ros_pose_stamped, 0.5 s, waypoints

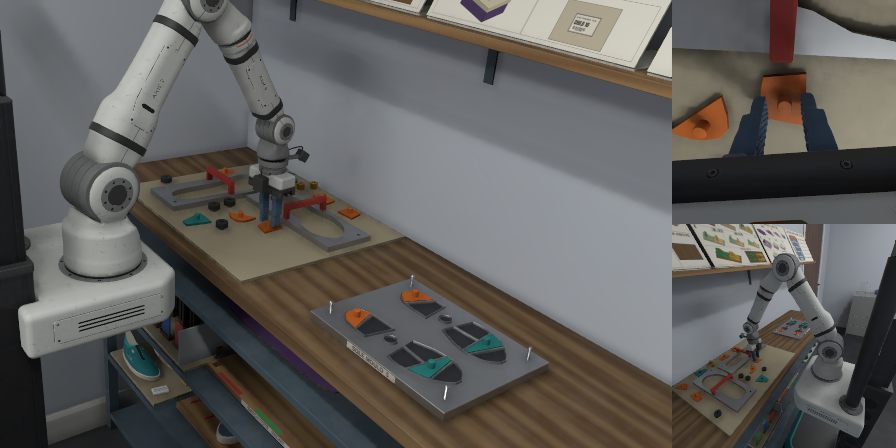R 493 66 35, -1 0 -100, 15 -99 0, 28. Base. Camera -442 -1271 763, 59 69 -41, 78 -62 9
pose: {position: {x: 0.4930, y: 0.0664, z: 0.0346}, orientation: {x: 0.997, y: 0.074, z: -0.004, w: 0.000}}
gripper: {position: 0.0282}
base: {forward: 0.0000, left: 0.0000, turn_left: 0.000}

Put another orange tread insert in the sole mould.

pose: {position: {x: 0.4934, y: 0.0663, z: 0.0290}, orientation: {x: 0.997, y: 0.074, z: -0.003, w: 0.000}}
gripper: {position: 0.0002}
base: {forward: 0.0001, left: 0.0001, turn_left: -0.001}
